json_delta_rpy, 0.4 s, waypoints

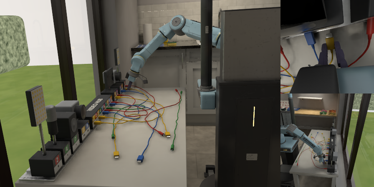R 310 644 40, 1 40 -92, 100 -1 1, 18. Base. Camera -1399 292 469, 95 16 -26, 15 -99 -6

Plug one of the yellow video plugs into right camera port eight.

{"arm": {"position": {"x": -1.2, "y": 2.7, "z": -0.1}, "grip": 0.00}}
